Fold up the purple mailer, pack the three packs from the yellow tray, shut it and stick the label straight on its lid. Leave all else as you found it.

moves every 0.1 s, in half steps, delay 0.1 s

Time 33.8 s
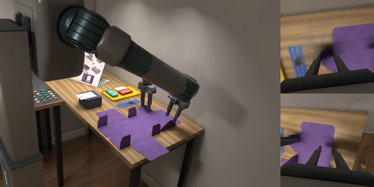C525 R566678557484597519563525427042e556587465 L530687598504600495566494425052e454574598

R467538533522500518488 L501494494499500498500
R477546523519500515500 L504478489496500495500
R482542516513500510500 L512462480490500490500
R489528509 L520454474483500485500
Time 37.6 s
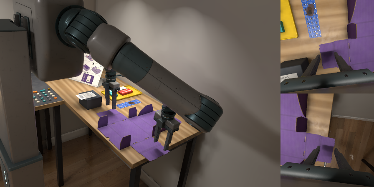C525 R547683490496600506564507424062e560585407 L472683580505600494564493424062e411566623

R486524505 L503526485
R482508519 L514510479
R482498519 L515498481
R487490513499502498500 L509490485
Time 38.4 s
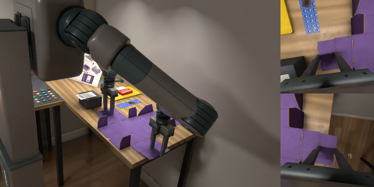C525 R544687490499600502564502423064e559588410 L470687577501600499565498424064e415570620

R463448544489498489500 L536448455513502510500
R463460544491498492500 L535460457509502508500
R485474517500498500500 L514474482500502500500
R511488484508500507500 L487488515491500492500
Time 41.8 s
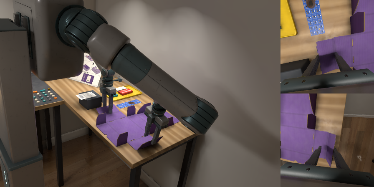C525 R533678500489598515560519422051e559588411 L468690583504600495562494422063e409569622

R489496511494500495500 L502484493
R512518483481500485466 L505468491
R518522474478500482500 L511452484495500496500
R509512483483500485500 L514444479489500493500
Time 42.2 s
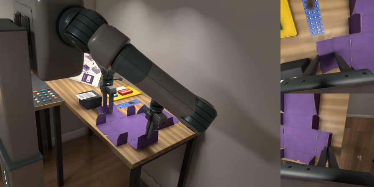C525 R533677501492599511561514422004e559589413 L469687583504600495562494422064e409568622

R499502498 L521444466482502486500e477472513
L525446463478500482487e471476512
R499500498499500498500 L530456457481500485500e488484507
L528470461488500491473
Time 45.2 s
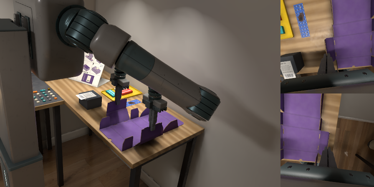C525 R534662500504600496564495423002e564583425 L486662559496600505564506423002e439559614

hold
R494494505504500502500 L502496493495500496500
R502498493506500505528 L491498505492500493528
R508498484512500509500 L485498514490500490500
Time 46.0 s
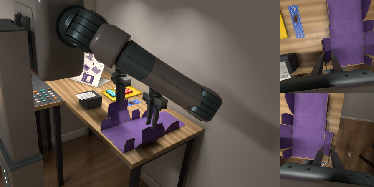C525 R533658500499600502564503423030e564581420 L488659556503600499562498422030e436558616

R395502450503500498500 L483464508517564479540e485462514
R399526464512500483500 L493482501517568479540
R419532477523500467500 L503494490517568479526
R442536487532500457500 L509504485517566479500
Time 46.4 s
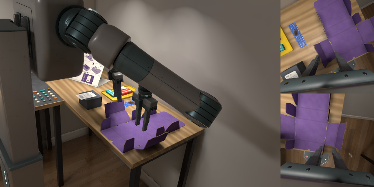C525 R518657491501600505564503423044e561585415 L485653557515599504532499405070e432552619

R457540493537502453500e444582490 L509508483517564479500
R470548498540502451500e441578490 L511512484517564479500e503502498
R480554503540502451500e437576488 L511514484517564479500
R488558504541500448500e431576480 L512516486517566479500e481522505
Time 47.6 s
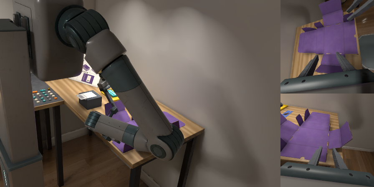C525 R509677490557567547564500423044e537615409 L491659551549587494436532430076e422562621

hold
hold
hold
R500498500
R501498502
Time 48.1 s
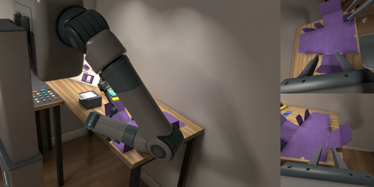C525 R509677490557567548564500423044e537615409 L491659551550587494436532430076e422562621

hold
hold
hold
R504520499
R508538501
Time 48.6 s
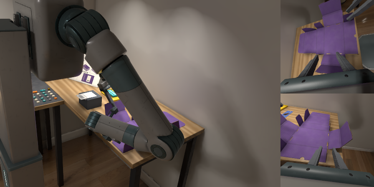C525 R509677490557567548564500423044e537615409 L491659551550587494436532430076e422562621

R507538499
R504520499500502500460
R500506497500502500460
R499500498500500500460
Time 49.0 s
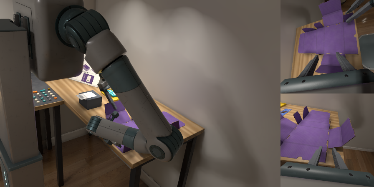C525 R510683490558567547564500423042e536615409 L491659551550587494436532430076e422562621

R499500498500500500489
R499498498497500502500e509494508
R504496502487500515500e529478515
R509492508472500532500
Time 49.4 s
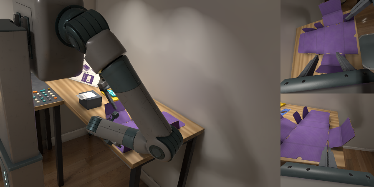C525 R510683490558567547563500423002e536615409 L491659551550587494436532430076e422562621

R514492512462500545500
R515492513456500552500
R517494515452498552500
R515494516448496550500
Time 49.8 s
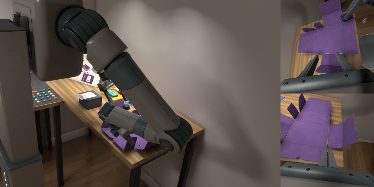C525 R512681492541585533564499423002e545607413 L491659551550587494436532430076e422562621

R513498517444492549500
R512500519442488545500
R510502520439482542500
R508506519439476542500
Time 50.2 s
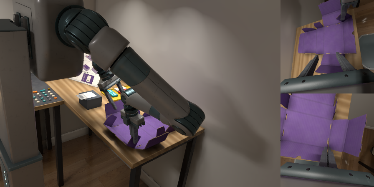C525 R515681495514599504568493427002e555598425 L491659551550587494436532430076e422562621

R508508519440474544500
R508510519443472544500
R509512518449478545500
R509512515454484546500
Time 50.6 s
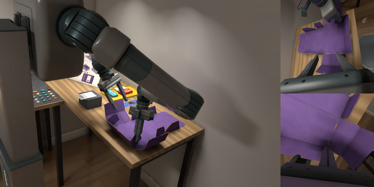C525 R517682498490594468580489441002e556594445 L491659551550587494436532430076e422562621

R509512511462492542500 L499524496
R508512507468498537500 L501560494
R505508504478500527500 L499574493500502500500
R503504500488500514500 L499560496
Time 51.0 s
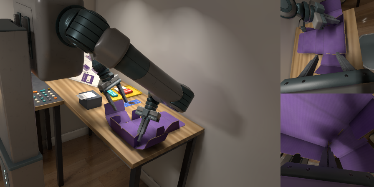C525 R519684501470578445586498449002e551597461 L492663551550587494436532430076e422565620

L498534497
L498516497
L499510498
R499500498500500500520
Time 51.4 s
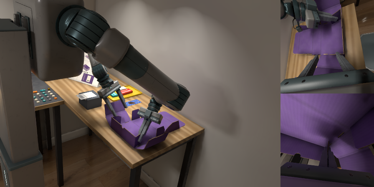C525 R519685501465573442586501449002e549598464 L492670550550586493436532430076e421571618

hold
hold
L497508500
R502496499
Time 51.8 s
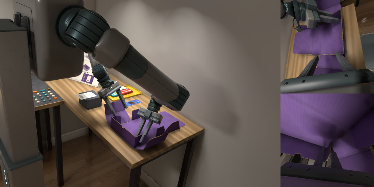C525 R519685501465573441586501449022e548598464 L492671550550587493436531430076e421570618

R514466515
R537426537500500500518e522452531
R567404557508516494500e542428521
R594410566516536485500e552422492
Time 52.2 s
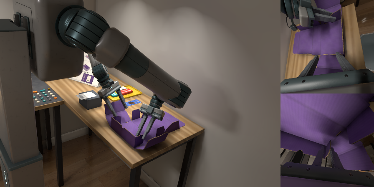C525 R523678505465573442586501449040e550595466 L492671550550586493436531430076e421571618

R616438572524552479500e549436475
R626466577526554478500e533454484
R616498574519542482500
R598526568
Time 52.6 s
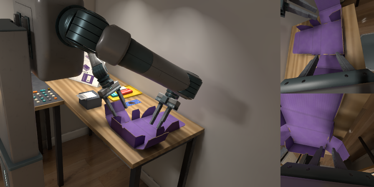C525 R542668518460584462569500427040e558583463 L492671550550587493436531430076e421571618

R577542560
R548534539
hold
R506506501
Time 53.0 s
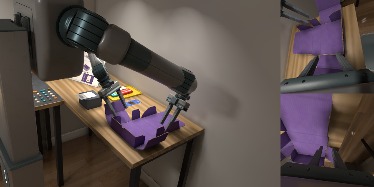C525 R555674527460585467563500422040e553583474 L492671550550586492436531430076e421571618

hold
hold
hold
hold
R492512496
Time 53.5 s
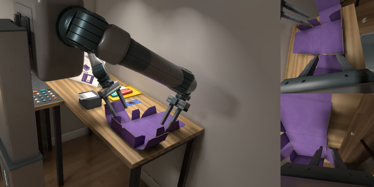C525 R555674527461586467564500423040e553583475 L492671550550586493436531430076e421571618

R487524490
R482534486
R483534485
R489524489
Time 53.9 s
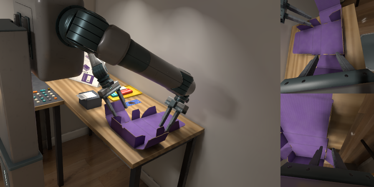C525 R553678526460586467564500423040e552585475 L492671550550586493436531430076e421571618

R494512495500500500460
hold
R499498498
hold
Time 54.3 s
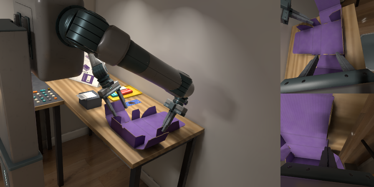C525 R552681525460586467564500423002e551587475 L492671550550586493436531430076e421571618

R498498497503500498500
R495494494509500488500
R491490492517498479500
R489486489524498472500e549480409
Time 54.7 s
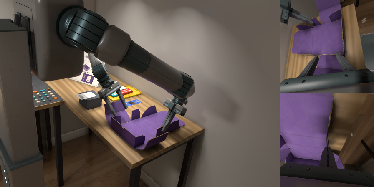C525 R552680525464588469564499423002e552587472 L492671550550586493436531430076e421571618

R486486485529500465500
R482484483531500458500
R478486482532502450500
R471486479534502443500
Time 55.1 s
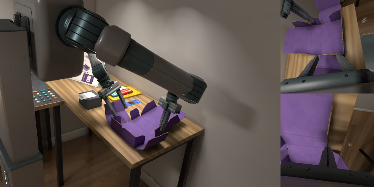C525 R549678523484597484563498422002e561584455 L492671550550586493436531430076e421571618

R468490479535506437500
R464494477535510435500
R464498480535512435500
R464504480534514436500
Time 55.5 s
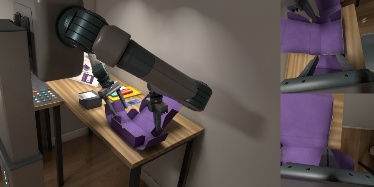C525 R545676520522597505557491418002e562585442 L492671550550586493436531430075e421571618

R465508484533518439500
R465512484535520440500e438586515
R469516486535518445500e434586516
R471518485538514448500e431580513
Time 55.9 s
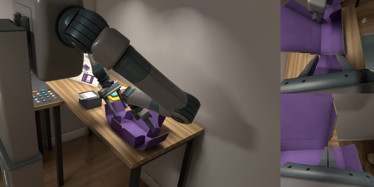C525 R539676517558579520544490411002e554598441 L492670550550586493436531430076e421570618

R475520484537510453500e435572505 L499514498495504509500
R479520486534504459500 L502520496486512524500e541456501
R484516489525502470500 L505526494476518534500e568432496
L503530490472520539500e597410485
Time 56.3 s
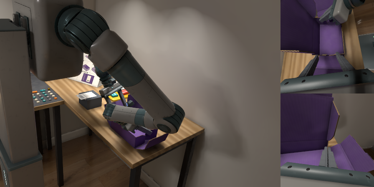C525 R535679515579553531537499407002e543611443 L492672550543589486431522431075e423567619

R495506496505500496500 L502528493475516532500e609412471
R498504497 L502522496e585440472
R499504496500500503515 L500516500496504508500e542478483
Le514504492
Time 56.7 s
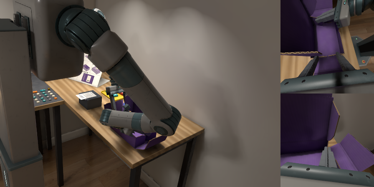C525 R534679514581548533537501407002e540614443 L494674549526592469424500435076e438552616

hold
hold
R493486498496496505500
R474458490489490521500
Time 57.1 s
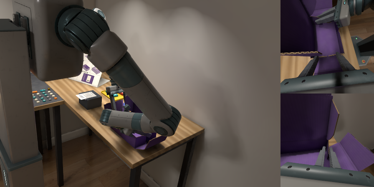C525 R534680514581549532537501407017e540614443 L494674549526592469423500436076e439551616

R459432476479482539500
R451424460472478555500e578420450
R457430445468472563500e588398434
R472438431466470567500e592376413
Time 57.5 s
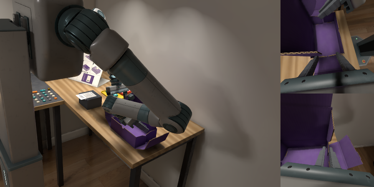C525 R528670509564570532546499411017e548607437 L494674549526592470423501436076e439551616

R493446422466470567500e589356393
R517454421466472567500
R536458422473474566500e561334369
R551460425492480562500e532342336
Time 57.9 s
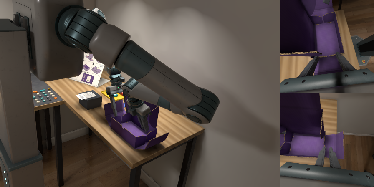C525 R528661497527593523561503421017e563584421 L494674549526592470423501436076e439551616

R562460427514486557540e497358313
R563472431525492549540e471390320
R562486437530494542529e462414357
R557500443527496538500
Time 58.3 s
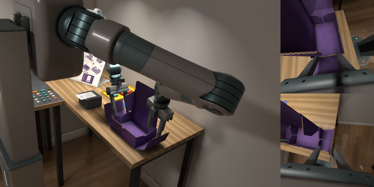C525 R537656484493595530563527427061e565560393 L494674549526592470423501436076e439552616

R552516452526496533500
R542534463525496532500
R534548469523496530500e479526473
R528560474522498531500e483550491
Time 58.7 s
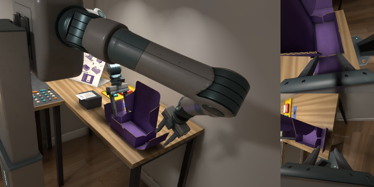C525 R546659476473586543557550435061e559553378 L494674549526592470423501436076e439551616

R516580485522496531500
R505590496522496528500
R498566504516498518500
R496532505509500508500
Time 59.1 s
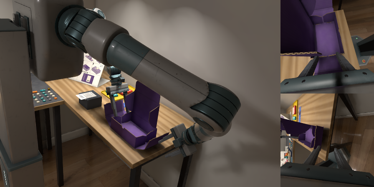C525 R549673473457574552548567443061e557563379 L494674549526592470423501436076e439551616

R497506502
hold
hold
R480504526502498503500
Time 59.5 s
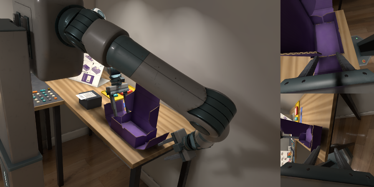C525 R549675474456572554546570445061e556568380 L494674549526592470423501436076e439551616

R459508552505498504500
R439510575505498504500
R433506580502500503503e515526549
R433500580e520516552
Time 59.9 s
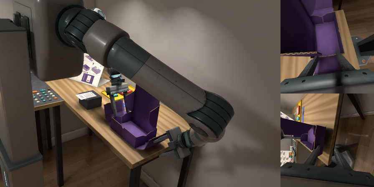C525 R542677482454570555545572447061e557571384 L494674549526592470423501436076e439551616

R435494576500500500504
R442490568498500497500
R448486560492500493500
R458490547490502490500
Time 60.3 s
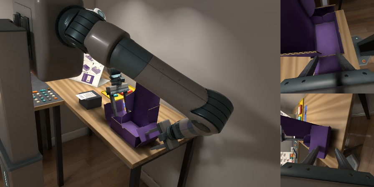C525 R532676494455570555545571446067e560573392 L494674550526592470423501436076e439551616

R466494541492504486500
R478498527492504486500 L493512498
R485496519493504485500
R485494517493504485488
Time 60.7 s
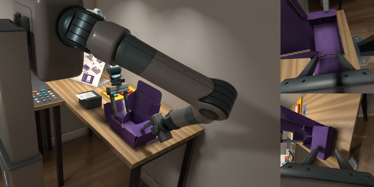C525 R527675500461575553549566442068e566568401 L494674549527592470423501436076e439552616

R482494516492506483500
R483498518492506481500
R487502515493508478500
R493504513492510476500
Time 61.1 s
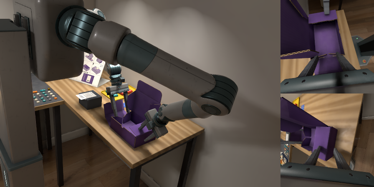C525 R525674503470581551553558439056e567567405 L494674549527592470423501436077e438552616

R494504512490510475500
R495504514490510475489
R497512512483510462500
R502518506472510448490
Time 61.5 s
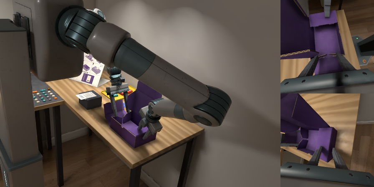C525 R523674505484586548557547433045e564575404 L494674549527592470423501436077e438552616

R507520499463508440500
R512518493460506442485e488562621
R514514489464504454500e491542609
R509508493474502470490
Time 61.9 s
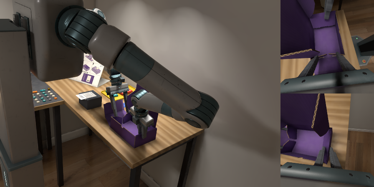C525 R524677505515594530564514425020e561586417 L494674549526592470423501436076e439552616

R508506491484502482490
R507506492492500493492
hold
L493508501
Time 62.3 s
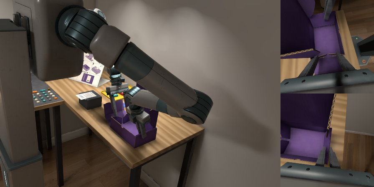C525 R525677505524594522564501423015e560589428 L494674549526592470423501436076e439552616

L485480507496494505500e479494512
L474442515492484509500e439480532
L463418524481468515500e397484547
L456414529473452518500e368500549
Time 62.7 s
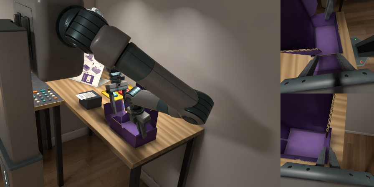C525 R525677505524594522565501424014e561589427 L492669551525592469427497432076e435551618

L449428532466442521500e363504543
R501504494 L444440536462438522483
L442450540462438522500
R501504494499500498500 L440460544462438522500
